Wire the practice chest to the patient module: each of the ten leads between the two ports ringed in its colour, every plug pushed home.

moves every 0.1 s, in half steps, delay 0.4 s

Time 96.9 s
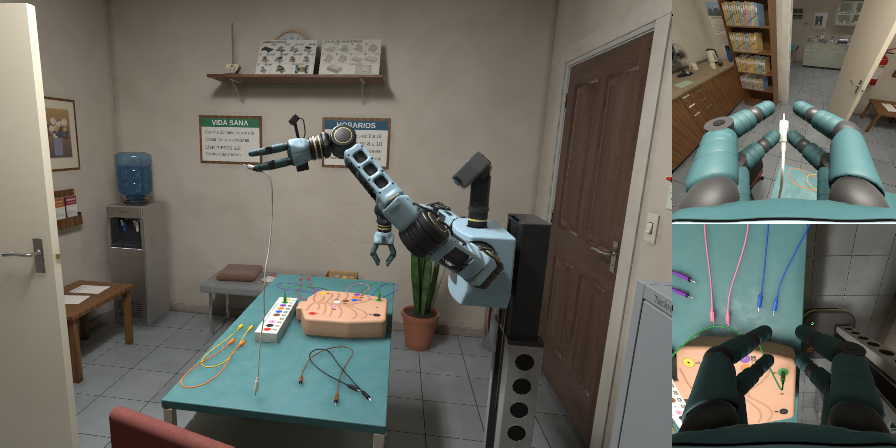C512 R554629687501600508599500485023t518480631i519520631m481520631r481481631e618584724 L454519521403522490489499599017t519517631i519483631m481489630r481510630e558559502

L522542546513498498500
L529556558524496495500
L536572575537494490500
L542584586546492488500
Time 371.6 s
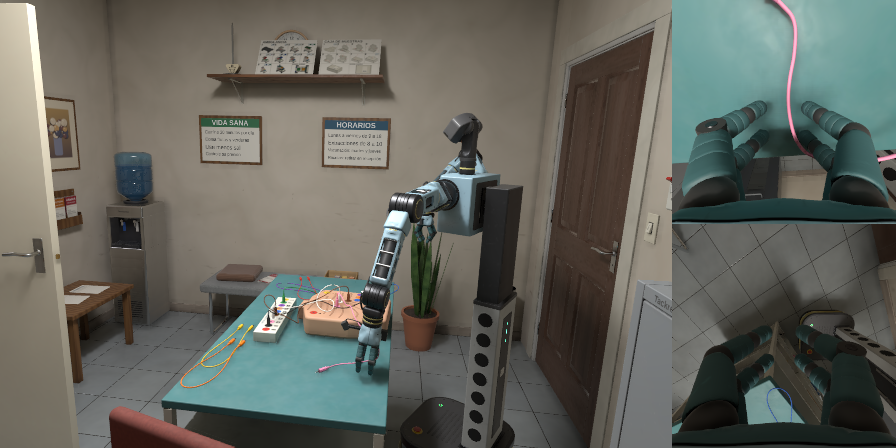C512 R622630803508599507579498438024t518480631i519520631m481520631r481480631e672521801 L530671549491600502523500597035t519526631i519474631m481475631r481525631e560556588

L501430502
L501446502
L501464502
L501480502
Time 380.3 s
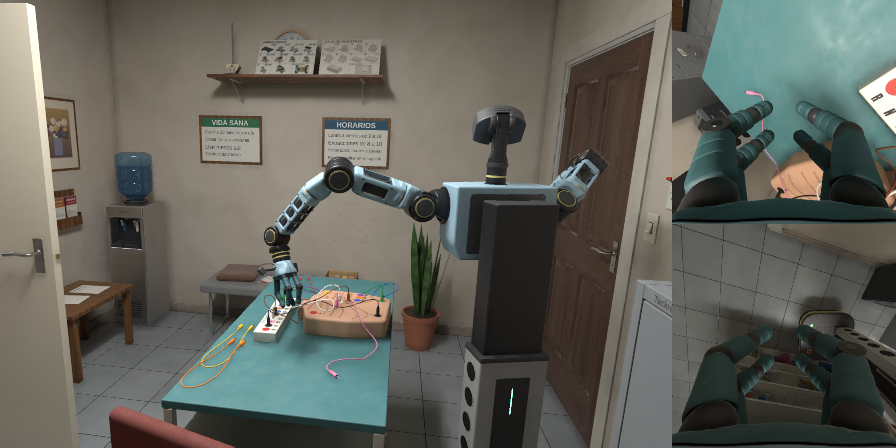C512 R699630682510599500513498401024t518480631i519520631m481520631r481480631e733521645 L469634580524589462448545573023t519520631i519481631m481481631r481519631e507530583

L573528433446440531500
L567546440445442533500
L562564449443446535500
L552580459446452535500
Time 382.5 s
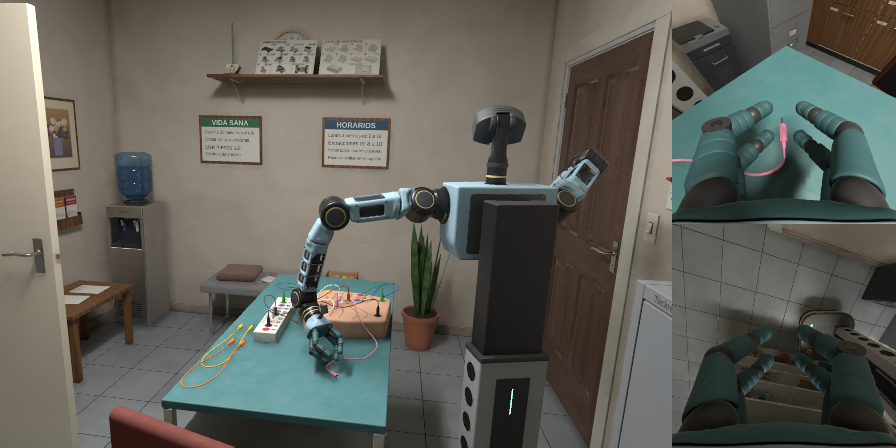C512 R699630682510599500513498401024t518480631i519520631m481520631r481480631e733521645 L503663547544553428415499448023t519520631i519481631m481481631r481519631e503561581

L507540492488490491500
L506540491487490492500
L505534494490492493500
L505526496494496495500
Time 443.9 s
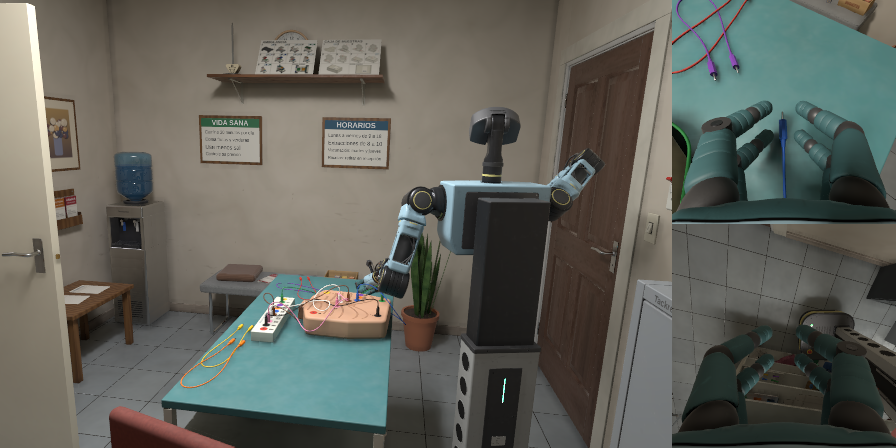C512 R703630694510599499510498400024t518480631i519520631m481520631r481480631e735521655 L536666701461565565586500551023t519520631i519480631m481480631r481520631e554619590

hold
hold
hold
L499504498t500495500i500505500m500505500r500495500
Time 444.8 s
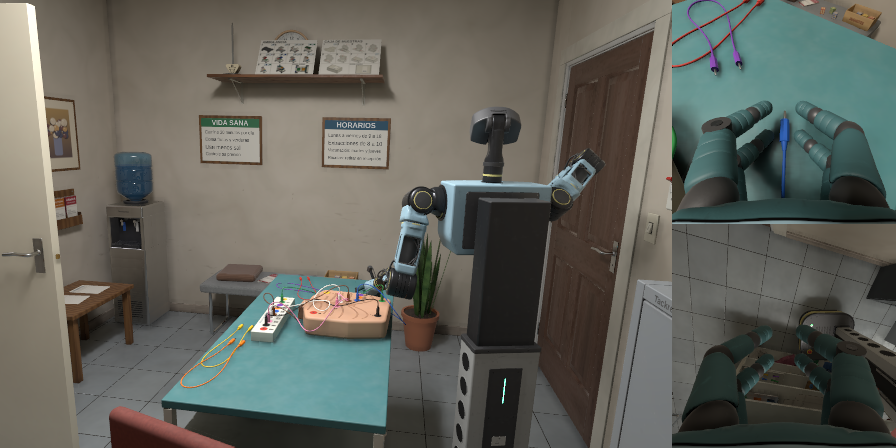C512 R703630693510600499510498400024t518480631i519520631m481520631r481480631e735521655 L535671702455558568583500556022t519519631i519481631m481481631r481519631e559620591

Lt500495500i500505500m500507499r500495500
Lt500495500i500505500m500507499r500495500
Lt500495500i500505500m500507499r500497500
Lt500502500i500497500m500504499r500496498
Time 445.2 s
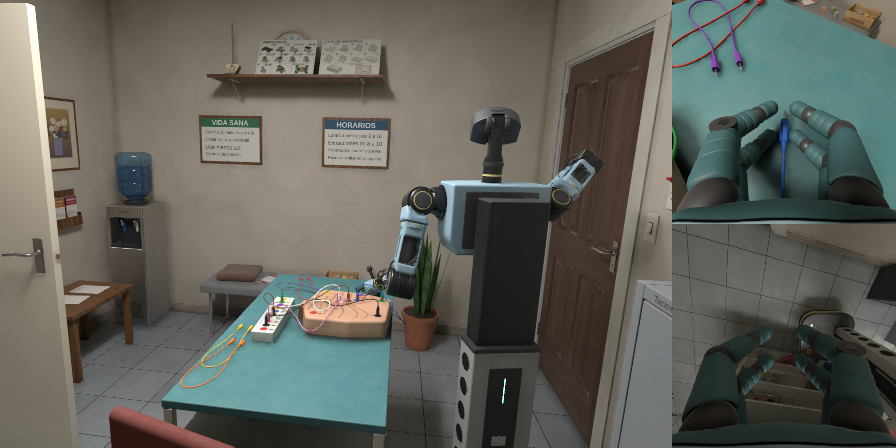C512 R703630693510599499510498400024t518480631i519520631m481520631r481480631e735521655 L535671702455558567583500556009t519512631i519487631m481484632r481513631e559620590

Lt500510500i500491500m500517492r500487493
hold
Lm500516493r500489495
Lr500489495
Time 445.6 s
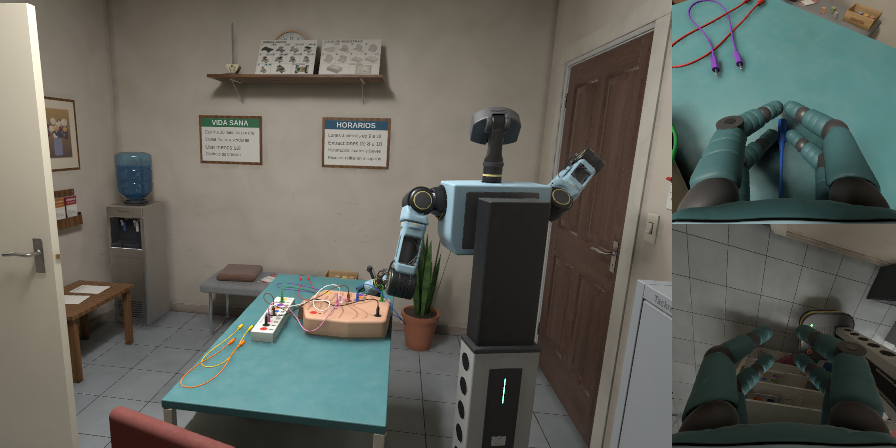C512 R703630693510600499510498400024t518480631i519520631m481520631r481480631e735521655 L535671702455558567583500556000t519507631i519492631m481486632r481510632e559620590

Lm500514494
hold
Lm499514494
Lm499514494
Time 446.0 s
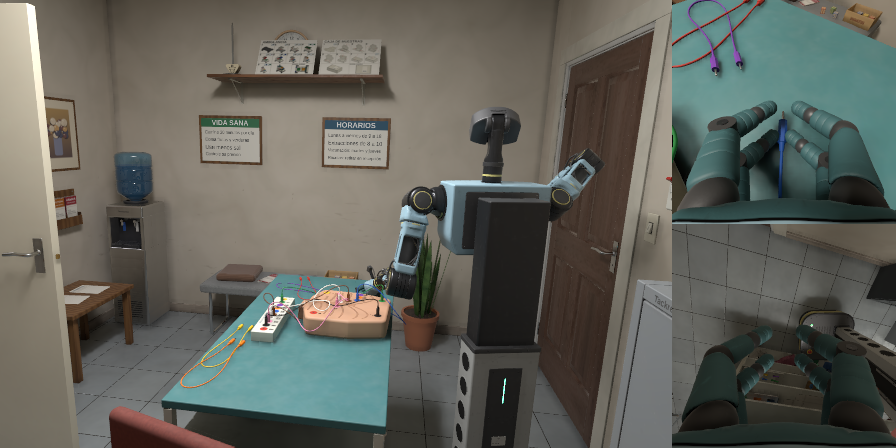C512 R703630694510599499510498400024t518480631i519520631m481520631r481480631e735521655 L535671702455558567583500556014t519515631i519485631m481487631r481509631e559620591

Lm499514494
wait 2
L500502507
L498502517499498498500
L494502529499492498500
L490502537499488498500
L489500543500484500500
L491500544500484500500e519508558
L490500540500486500500e512504553
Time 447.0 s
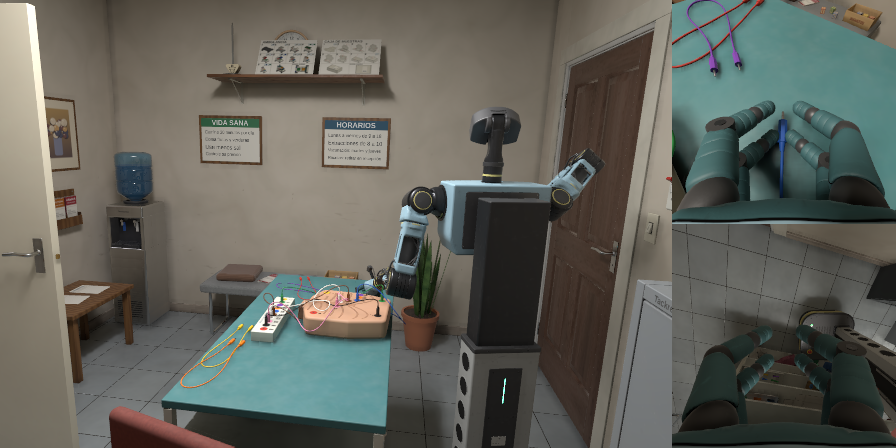C512 R703630693510600499510498400024t518480631i519520631m481520631r481480631e735521655 L535671702455558567583500556017t519517631i519483631m481487631r481509631e559621592

L492500533500490500500
L494500525
L495500516
L496500511
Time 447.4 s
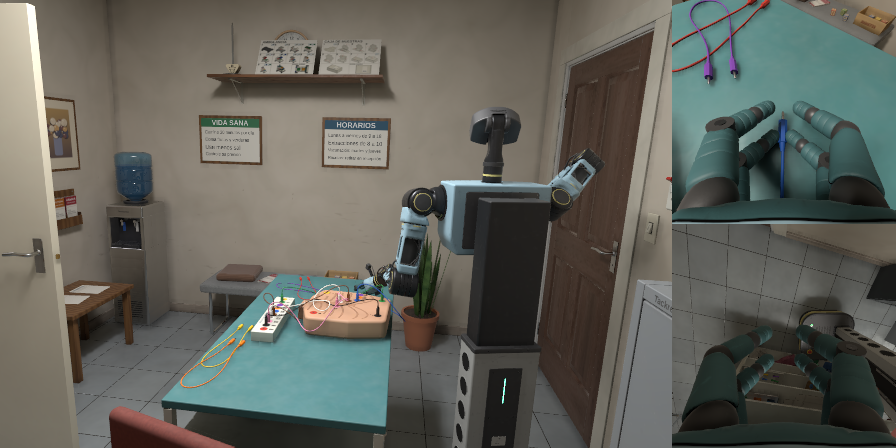C512 R703630693510600499510498400024t518480631i519520631m481520631r481480631e735521655 L533671709450559563579500562017t519517631i519483631m481488631r481509631e563622601

hold
hold
hold
Lm500510496r500491496
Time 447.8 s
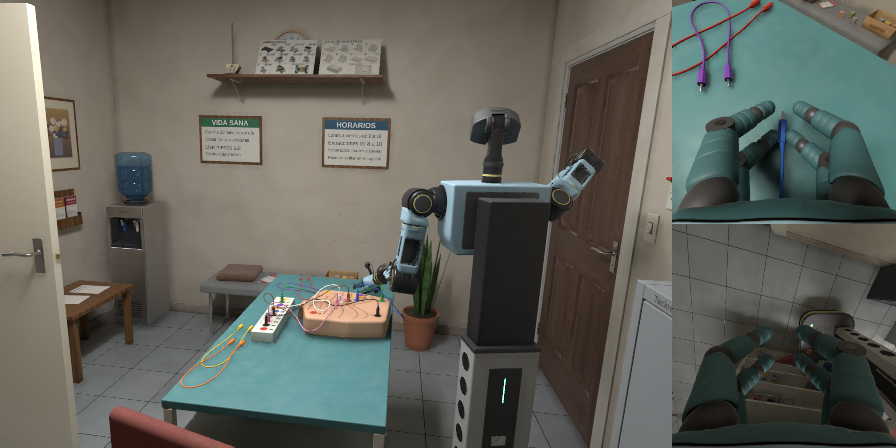C512 R703630694510600499510498400024t518480631i519520631m481520631r481480631e735521655 L532671715446559560575500566017t519517631i519483631m481488631r481509631e564623607

Lm500504499r500497499
Lt500501500i500499500m500499500r500501500
Lt500504500i500496500m500497500r500503500
Lm500496500r500504500
Lt500502500
Li500499500m500497500
Lm500497500r500502500
Lr500502500
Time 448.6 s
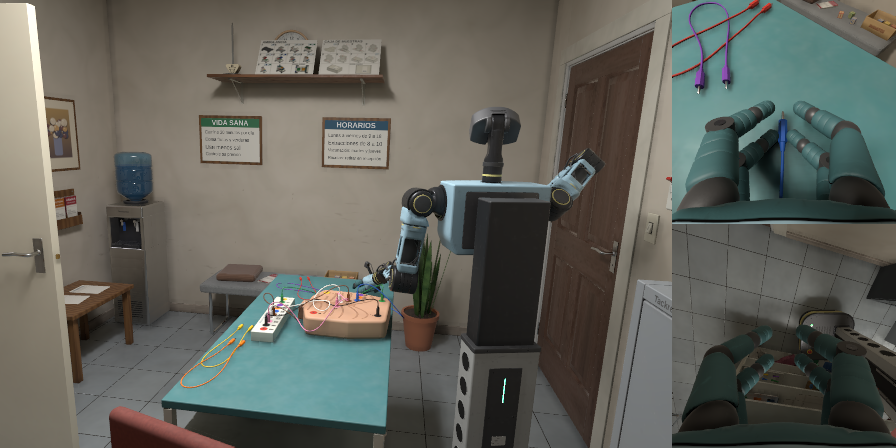C512 R703630694510600499510498400024t518480631i519520631m481520631r481480631e735521655 L532671716447559560575500566019t519518631i519482631m481486631r481511631e564622608

hold
Lm500498500
hold
Lr500501500
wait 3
Lm500500501
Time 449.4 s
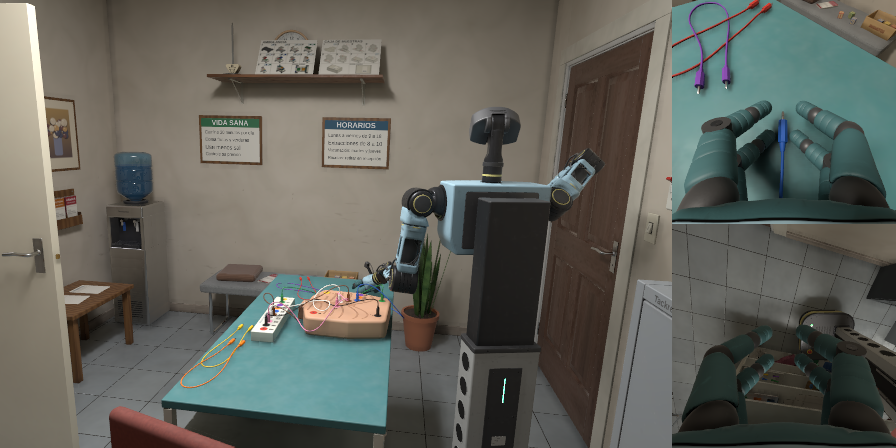C512 R703630694510599499510498400024t518480631i519520631m481520631r481480631e735521655 L532671716447559560575500566024t519520631i519480631m481482631r481515631e564622608

L498500497
hold
Lr500499500
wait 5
Lt500506500i500495500m500491500r500511500
Lm500489500
Lm500488500
Lm500490500
hold
hold
hold
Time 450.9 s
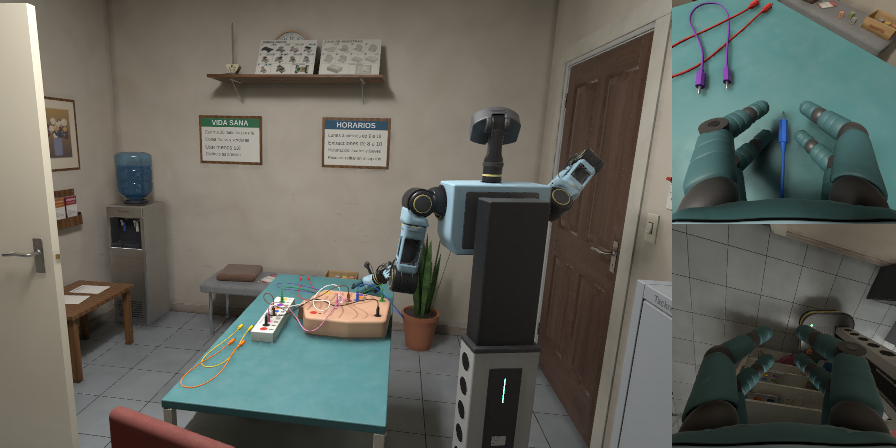C512 R703630694510600499510498400024t518480631i519520631m481520631r481480631e735521655 L532671716447559560575500566033t519525631i519476631m481477631r481522631e564622608

Lm500499500
Lm500501500
Lr500501501
Lm500502500
Lm500503500
Lt500495500i500506500m500509500r500495500
Lm500505500
Lt500495500m500505500r500495500
Lt500499500i500501500r500499500
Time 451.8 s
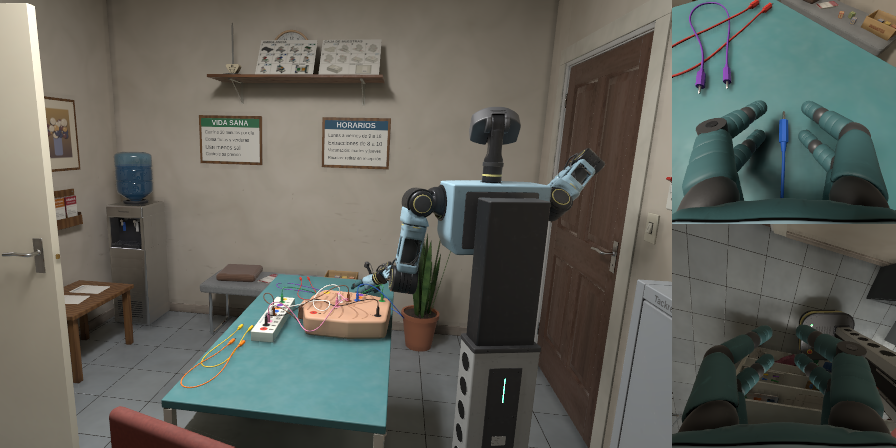C512 R703630694510600499510498400024t518480631i519520631m481520631r481480631e735521655 L532671716447559560575500566035t519526631i519475631m481471631r481525631e564622608

Lt500494498i500510497m500510498r500490497
Lt500487495i500520492m500520493r500480492
Lt500484494i500524490m500524491r500475490
Lt500504502i500494502m500496502r500505502
Lm500491504r500511504
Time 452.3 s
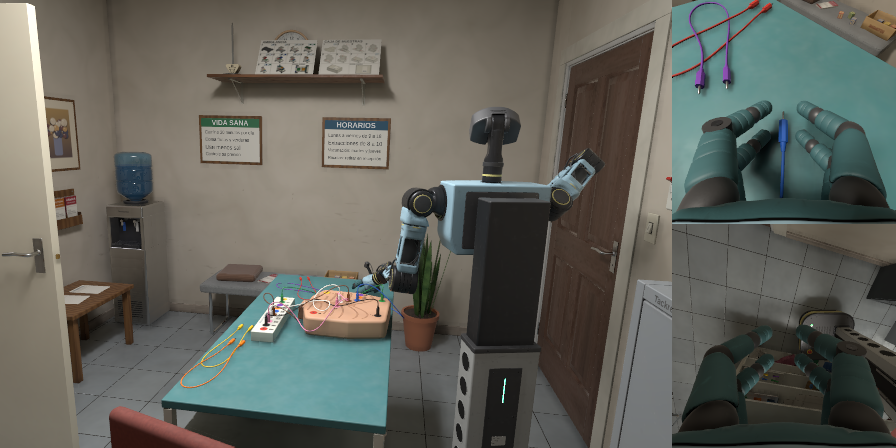C512 R703630694510600499510498400024t518480631i519520631m481520631r481480631e735521655 L532671716447559561575500566025t519521631i519480631m481477631r481522631e564622608

Lm500489504r500513504
Lt500504501m500494502r500507502
Lm500495501r500502501
L499502498505500504500i500498500
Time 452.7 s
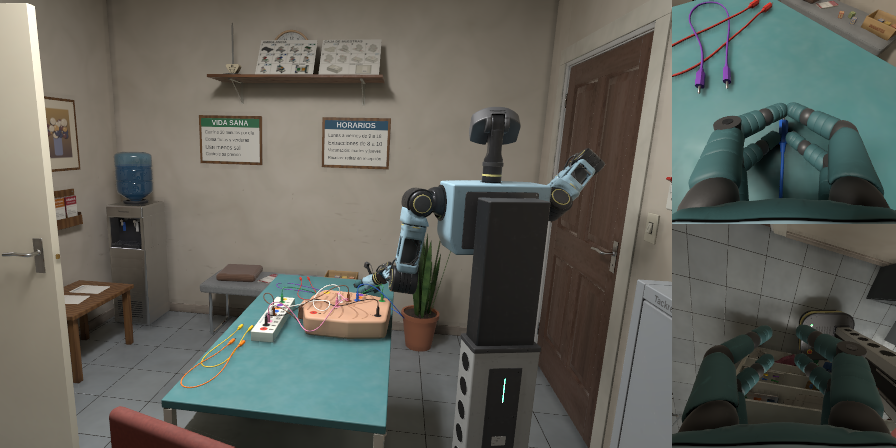C512 R703630694510599499510498400024t518480631i519520631m481520631r481480631e735521655 L532672716447559560575500566000t519510627i519496626m481488628r481510628e564622608

L501500494513502510500r500499500
L503500490519506516500e527504480
L504498489523506518500m500499500e542504479
L504500492519506516500e545502487
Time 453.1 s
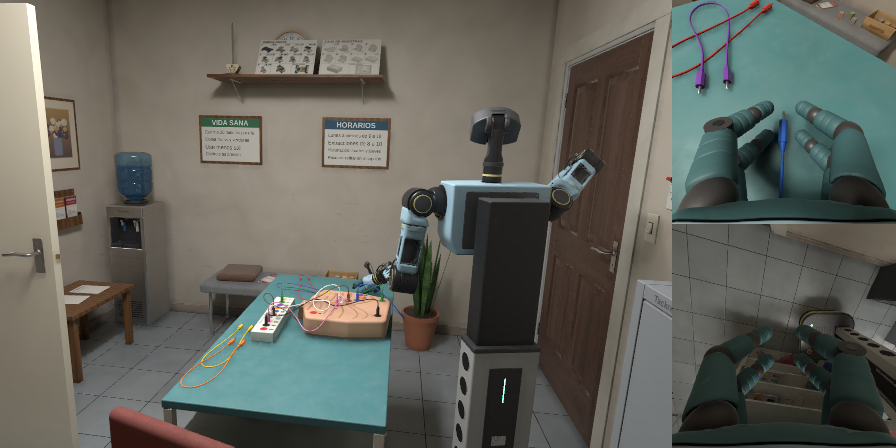C512 R703630694510600499510498400024t518480631i519520631m481520631r481480631e735521655 L532671716447559560575500566022t519520631i519482631m481480631r481521631e564622608

L504506495m500502500e535500497
L502508496e521500502
L500506497
Lm500503499
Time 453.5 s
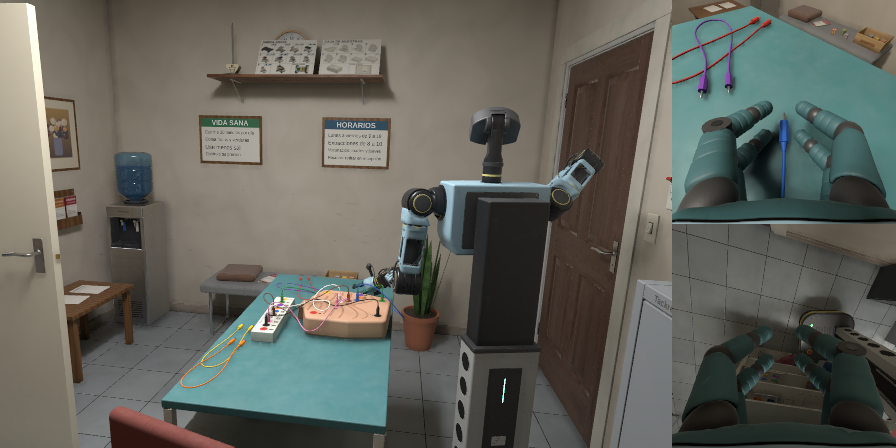C512 R703630694510599499510498400024t518480631i519520631m481520631r481480631e735521655 L532671715444549567576500564023t519520631i519480631m481478632r481520631e567623605

hold
hold
L499504498t500495500i500505500m500507500r500494500
L499502498m500506500e511500502
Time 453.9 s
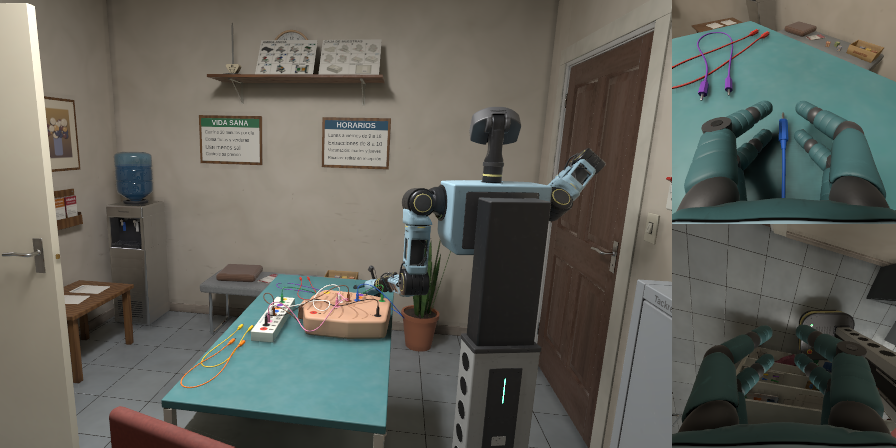C512 R703630693510600499510498400024t518480631i519520631m481520631r481480631e735521655 L533671715443543570578500563023t519520631i519480631m481478632r481520631e572623604

Lt500495500i500505500
Lt500495500i500505500m500506499r500493499
Lt500495500i500505500m500507499r500493499
Lt500495500i500505500
Lt500495500i500505500m500506500r500495500
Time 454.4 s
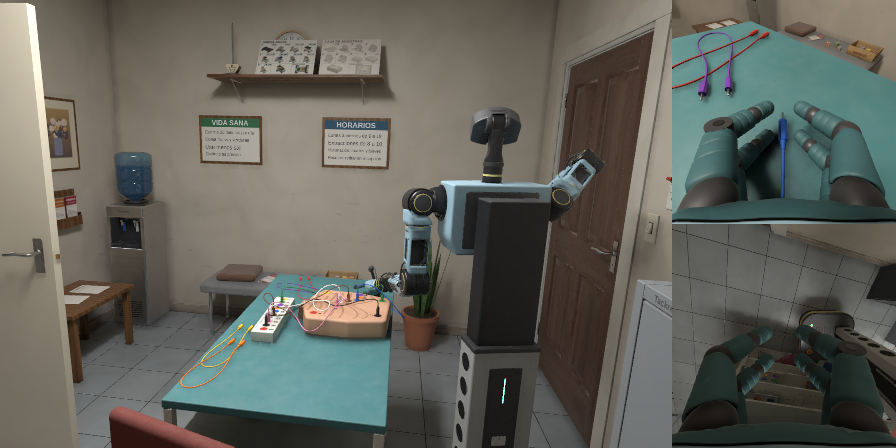C512 R703630693510600499510498400024t518480631i519520631m481520631r481480631e735521655 L533671715443543570578500563017t519516631i519483631m481482632r481518632e573623604

Lt500495500i500505500m500501500r500499500
Lt500495500i500505500r500500499
Lt500507500i500492500m500507498r500491496
Lt500510500m500517493r500485493
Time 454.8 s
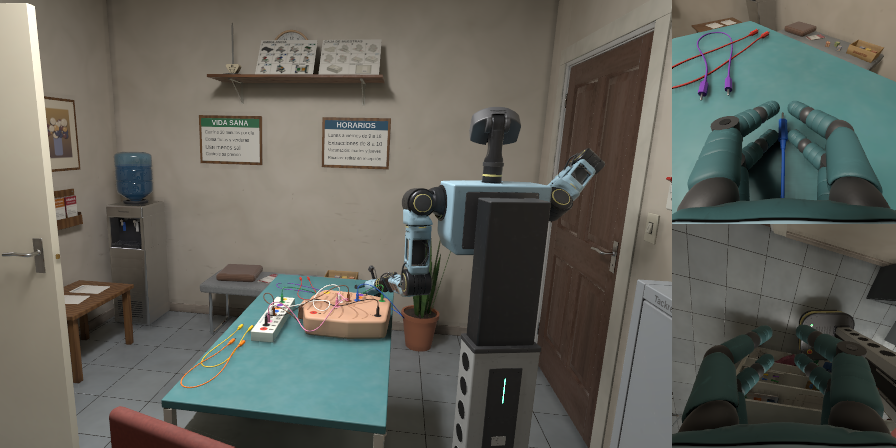C512 R703630694510600499510498400024t518480631i519520631m481520631r481480631e735521655 L533671715443543570578500563006t519511631i519488631m481486631r481512631e574623604

Lr500486494
Lm500516493r500488495
Lr500488494
Lm499515493
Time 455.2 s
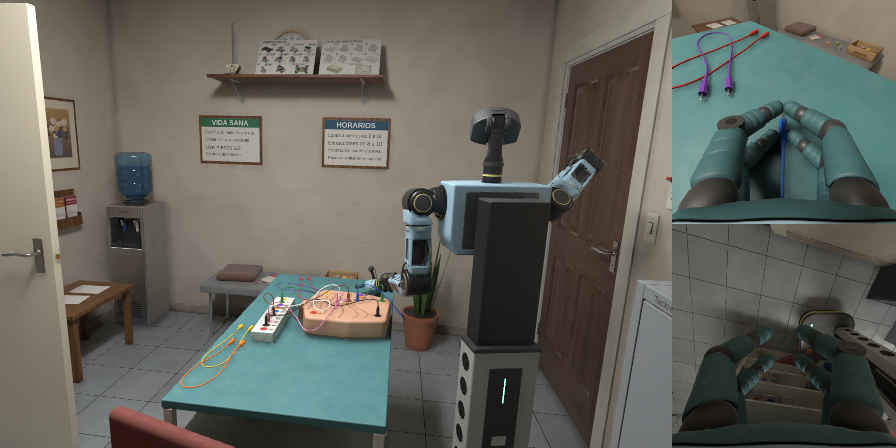C512 R703630693510600499510498400024t518480631i519520631m481520631r481480631e735521655 L533671715443543570578500563000t519507631i519491631m481486632r481511631e574623604

Lm499515493
Lm499515494
Lm499514494
Lm499514494
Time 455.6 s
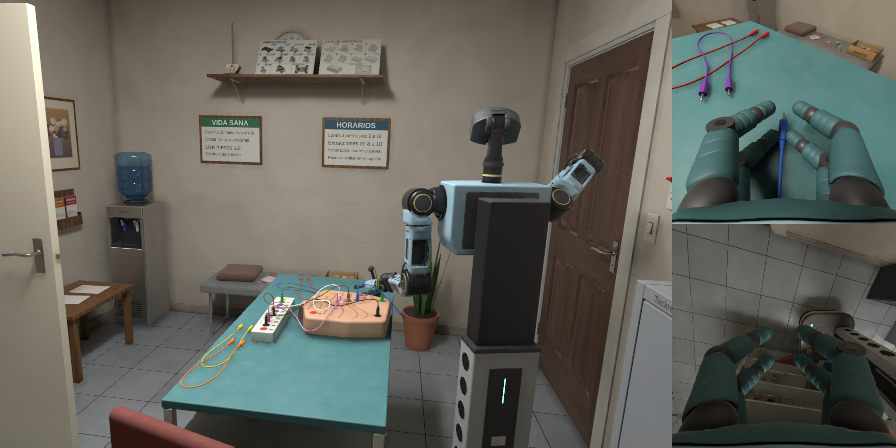C512 R703630693510600499510498400024t518480631i519520631m481520631r481480631e735521655 L533671715443543570578500563017t519516631i519483631m481487631r481510630e574623604

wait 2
L499484498e514500499
L500466503e523498500
L496446521496500501500e515498514
L494440542490500503500e497498537
L490442570485502504500
L488444584481502504500
L483430565478502504500
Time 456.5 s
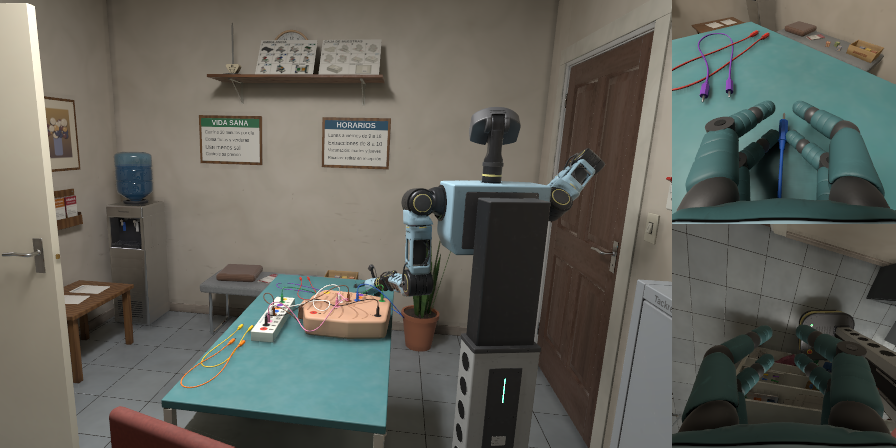C512 R703630694510599499510498400024t518480631i519520631m481520631r481480631e735521655 L533669715443543570578500563017t519516631i519483631m481488631r481510630e576623604

L483410530476502505500
L482396489475504504500e479498516
L483392463474506505500e477500502
L482394449472506503500e477500500
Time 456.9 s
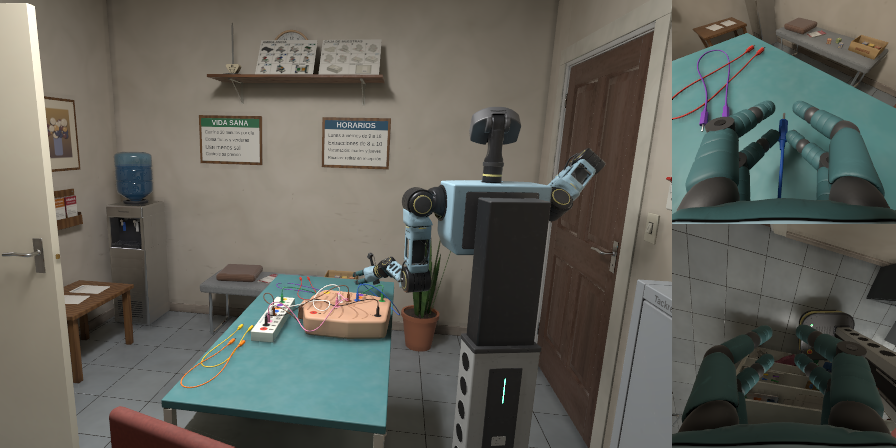C512 R703630693510600499510498400024t518480631i519520631m481520631r481480631e735521655 L531659725442547567578507562017t519516631i519483631m481488631r481510630e574622614

L482398446471506504500e479498508
L481400444470506503500e479494518
L481398444468506504500e477492530
L481396444467506502500e473486540
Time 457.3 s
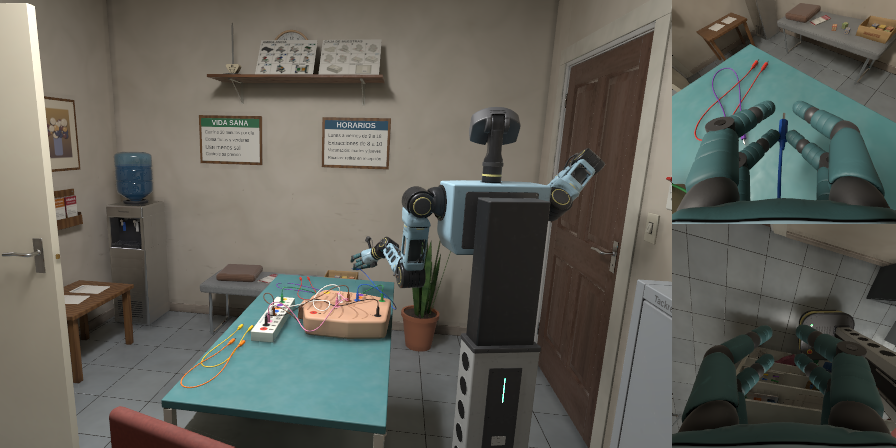C512 R703630694510600499510498400024t518480631i519520631m481520631r481480631e735521655 L528643727442556560579518559017t519517631i519483631m481488631r481510630e571622619

L480398443467506502500
L478402437464508502500
L476410431464508502500
L471422422464508499500
